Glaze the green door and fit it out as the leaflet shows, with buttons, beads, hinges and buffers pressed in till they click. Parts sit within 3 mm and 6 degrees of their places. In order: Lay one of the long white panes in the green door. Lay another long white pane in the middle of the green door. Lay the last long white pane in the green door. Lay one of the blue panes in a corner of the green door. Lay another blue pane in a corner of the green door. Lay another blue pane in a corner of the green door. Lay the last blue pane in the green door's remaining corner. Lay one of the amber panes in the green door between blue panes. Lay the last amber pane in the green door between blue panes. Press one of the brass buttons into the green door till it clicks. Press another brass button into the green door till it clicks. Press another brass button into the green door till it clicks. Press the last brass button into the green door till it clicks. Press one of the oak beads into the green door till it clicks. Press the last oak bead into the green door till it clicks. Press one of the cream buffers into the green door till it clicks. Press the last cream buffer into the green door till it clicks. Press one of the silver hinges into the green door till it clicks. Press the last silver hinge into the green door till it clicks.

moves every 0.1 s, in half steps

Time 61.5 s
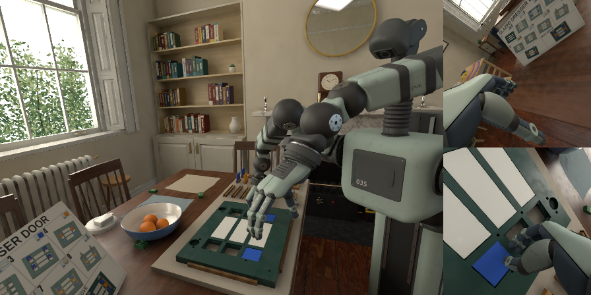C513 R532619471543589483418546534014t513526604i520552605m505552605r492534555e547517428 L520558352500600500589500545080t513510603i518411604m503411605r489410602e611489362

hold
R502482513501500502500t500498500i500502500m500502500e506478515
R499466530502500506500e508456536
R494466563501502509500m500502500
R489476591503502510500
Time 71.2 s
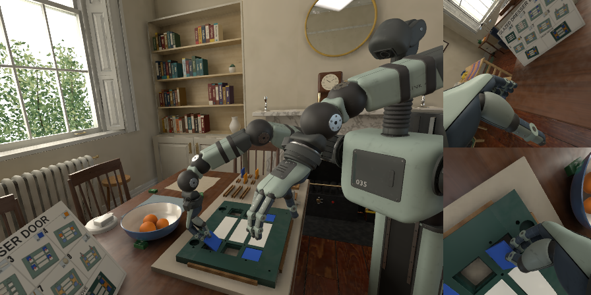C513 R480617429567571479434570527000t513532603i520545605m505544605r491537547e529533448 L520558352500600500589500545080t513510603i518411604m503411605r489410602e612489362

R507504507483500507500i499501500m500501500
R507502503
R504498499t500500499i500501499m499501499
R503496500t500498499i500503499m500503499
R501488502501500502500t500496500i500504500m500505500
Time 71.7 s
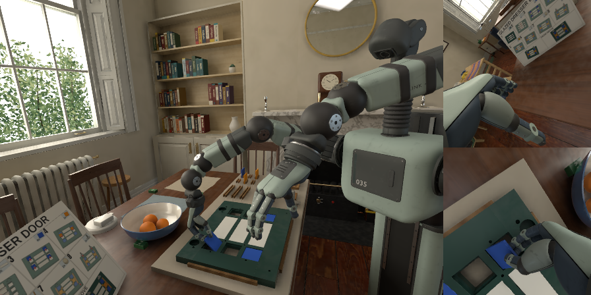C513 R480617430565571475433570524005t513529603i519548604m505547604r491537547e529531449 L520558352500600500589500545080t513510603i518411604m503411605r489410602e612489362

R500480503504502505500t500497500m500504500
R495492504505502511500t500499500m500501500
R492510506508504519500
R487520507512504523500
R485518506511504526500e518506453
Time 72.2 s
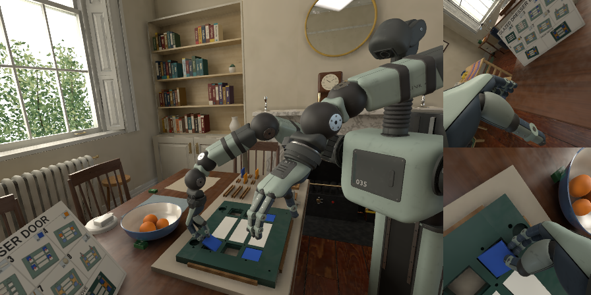C513 R477619431554582479424558531010t513528603i519550605m505549604r491537547e533528443 L520558352500600500589500545080t513510603i518411604m503411605r489410602e612489362

R498512501511504522500e521502453
R514504495506504515500t500500501m500502501r500499503e526494457
R516498496504502509500t500499501i500501500r500499504e519494472
R512496499r500499504
R500494503502500503500m500501500r501499504
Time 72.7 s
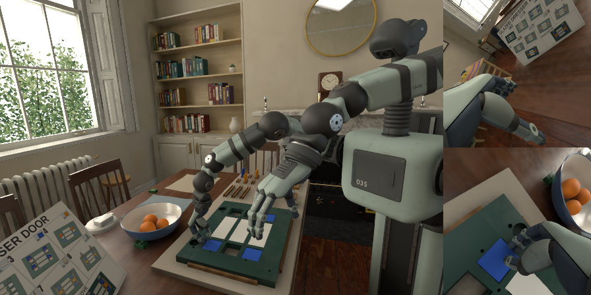C513 R479620431545588482420548535012t513527604i519551605m505551605r491535551e538526434 L520558352500600500589501545080t513510603i518411604m503411605r489410602e612489362

R491492504501502504500t500500501i500501500m500501500r501499504
R492494503
R500496503501500502500r500499502
R503498500
hold
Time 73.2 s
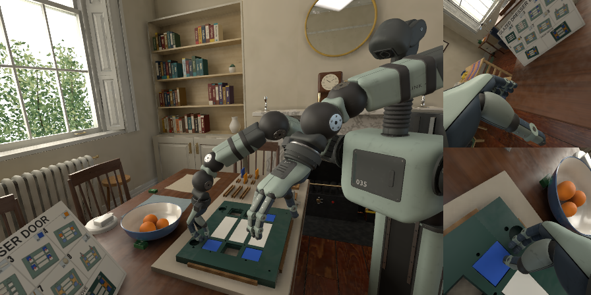C513 R477619431543589483419546535012t513527605i520552605m505552605r492534555e538526434 L520558352500600500589500545080t513510603i518411604m503411605r489410602e612489362

R504496502t500498500i500502500m500502500
R506482515501500502500t500497500i500503500m500503500
R511466532501500504500
R521468564502500506500
R528480593503500508500
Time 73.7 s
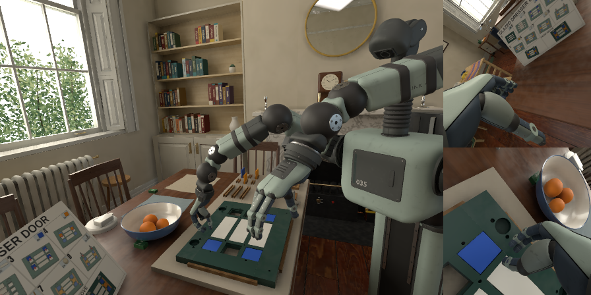C513 R480614441540590484417543536018t513524605i520555605m505555605r492534555e541521434 L520558352500600500589500545080t513510603i518411604m503411605r489410602e612489362

R531488608503500508500
R532490613503500508500
R532490613503500508500
R532490610503500508500
R532490610503500508500e491490531
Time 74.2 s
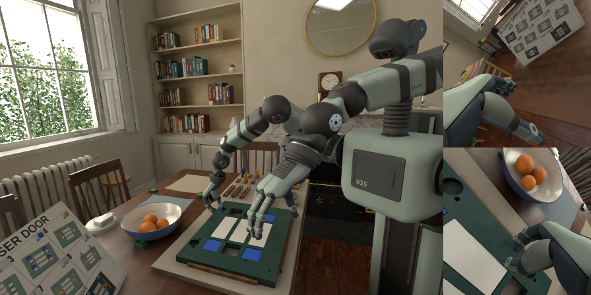C513 R488612470534593486415536537018t513524605i520555605m505555605r492534555e542515441 L520558352500600500589500545080t513510603i518411604m503411605r489410602e612489362

R532490610505500506500
R532490610505500506500
R531490608503500508500
R532492610503500508500
R532492610503500508500
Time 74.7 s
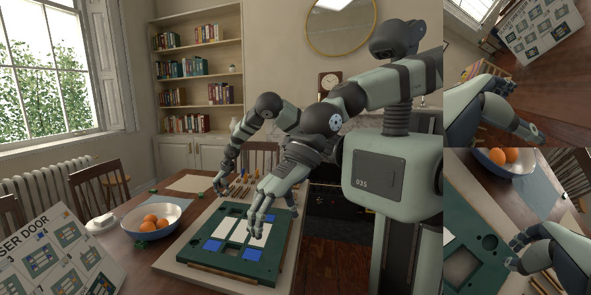C513 R496610500527595489412530538018t513524605i520555605m505555605r492534555e538512454 L520558352500600500589500545080t513510603i518411604m503411605r489410602e612490362

R531492608504500509500
R532492610504500509500
R532494610503500508500e490506579
R531494608503500508500
R532496610505500506500
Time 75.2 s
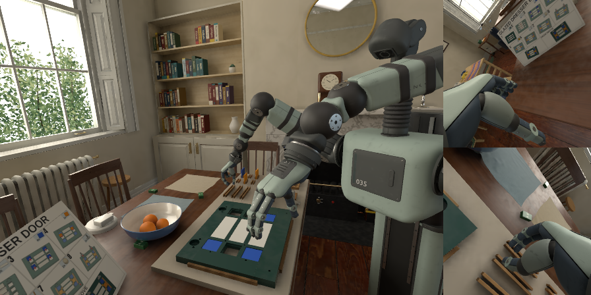C513 R504609529520598491410522538018t513524605i520555605m505555605r492534555e536512475 L520558352500600500589500545080t513510603i518411604m503411605r489410602e612489362

R532496610504500509500
R532496610504500509500
R532496610503500508500
R531496608503500508500
R531498608503500508500
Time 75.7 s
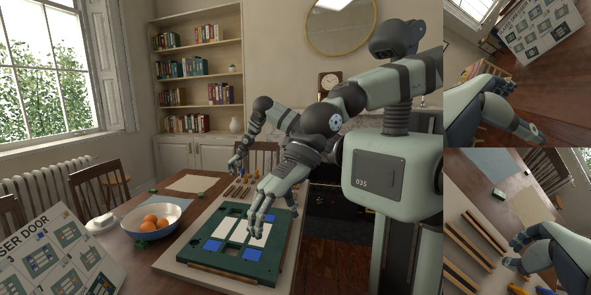C513 R512609558513599494409515539018t513524605i520555605m505555605r492534555e541516500 L520558352500600500589500545080t513510603i518411604m503411605r489410602e612489362

R531498608506500508500
R534496609504500509500
R532496610504500509500
R532498610504502509500
R533502607504502509500e552570579
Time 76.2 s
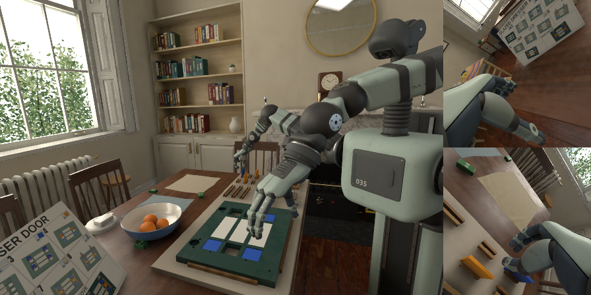C513 R520609587506600498408506540018t513524605i520555605m505555605r492534555e553526522 L520558352500600500589500545080t513510603i518411604m503411605r489410602e611489362

R532504603504500509500e557588575
R524512579505500506500e553586563
R515518551504500505500e544578544
R506512523502500503500
hold
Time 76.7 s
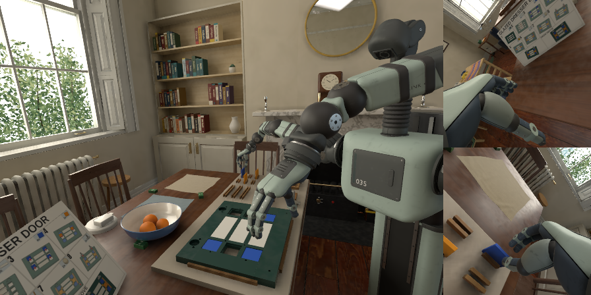C513 R524613602502600499408502540018t513524605i520555605m505555605r492534555e565545536 L520558352500600500589500545080t513510603i518411604m503411605r489410602e611490362

R502496499
hold
hold
R503508500
R503518500
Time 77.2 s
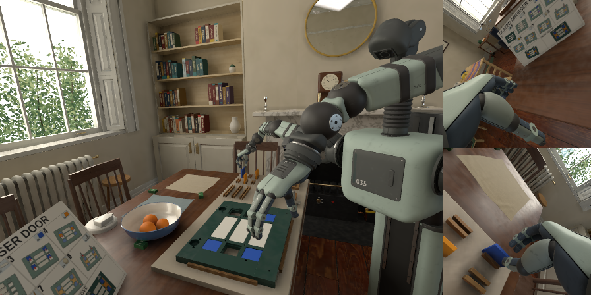C513 R524614603502600500408502540018t513524605i520555605m505555605r492534555e565546536 L520558352500600500589500545080t513510603i518411604m503411605r489410602e611490362

R502522499
R502520499t500503500m500498500
R503514498t500506500i500496500m500495500
R503506498t500506500
R502500499t500506500m500495500e498516501
